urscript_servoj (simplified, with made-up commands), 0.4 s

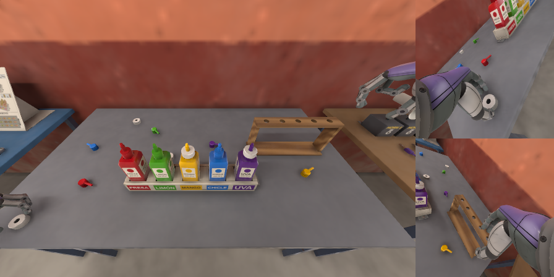R joints 135 83 -87 88 106 -75 -24, 489 -442 287, 0 0 -100, 87 49 0, 46, tips 15 16 124, 24 77 125, 6 77 125, -10 40 66. L joints 112 108 -113 83 139 -48 -82, 296 574 34, 0 0 -100, -87 50 0, 46, tips 15 -16 124, 23 -77 125, 6 -77 125, -10 -40 66. Torso joints 405. Base. Head 0 45. Camera 177 0 487, 71 0 -71, 0 -100 0
right: servoj([2.3545, 1.4556, -1.5213, 1.5350, 1.8521, -1.3174, -0.4178])
right: rq_move(133)
right: set_thumb([0.015, 0.016, 0.124])
right: set_index([0.024, 0.077, 0.125])
right: set_middle([0.006, 0.077, 0.125])
right: set_ring([-0.010, 0.040, 0.066])
left: servoj([1.9572, 1.8854, -1.9730, 1.4475, 2.4220, -0.8375, -1.4360])
left: rq_move(133)
left: set_thumb([0.015, -0.016, 0.124])
left: set_index([0.023, -0.077, 0.125])
left: set_middle([0.006, -0.077, 0.125])
left: set_ring([-0.010, -0.040, 0.066])
set_torso([0.405])
set_base([0.000, 0.000, 0.0000])
set_head([0.0003, 0.7859])

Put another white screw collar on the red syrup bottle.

right: set_thumb([0.014, 0.016, 0.124])
right: set_index([0.023, 0.077, 0.125])
right: set_ring([-0.010, 0.040, 0.065])
left: servoj([1.9796, 1.8556, -2.0529, 1.4174, 2.4780, -0.7994, -1.4972])
left: rq_move(167)
left: set_thumb([0.015, -0.023, 0.124])
left: set_index([0.023, -0.070, 0.125])
left: set_middle([0.006, -0.070, 0.125])
set_base([0.000, 0.000, -0.0001])
